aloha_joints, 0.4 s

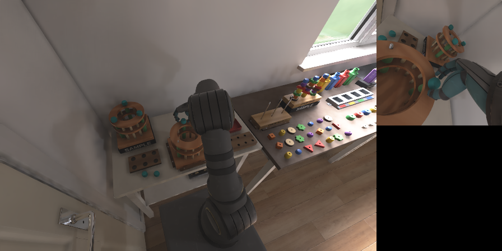R joints -8 30 -30 99 60 61 -111, 508 -21 172, 0 -1 -100, 52 85 0, 38, tips 13 14 104, 20 65 106, 6 65 106. Torso joints 575. Base. Camera 12 132 743, 61 -22 -76, -34 -94 0
[-0.143, 0.524, -0.523, 1.727, 1.056, 1.070, -1.930, 0.47, 0.013, 0.014, 0.104, 0.020, 0.065, 0.106, 0.006, 0.065, 0.106, 0.575, 0.000, 0.000, 0.000]

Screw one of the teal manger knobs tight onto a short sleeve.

[0.003, 0.891, -0.372, 1.090, 0.716, 1.718, -2.472, 0.48, 0.013, 0.014, 0.104, 0.020, 0.065, 0.106, 0.005, 0.064, 0.105, 0.576, 0.000, 0.000, 0.000]
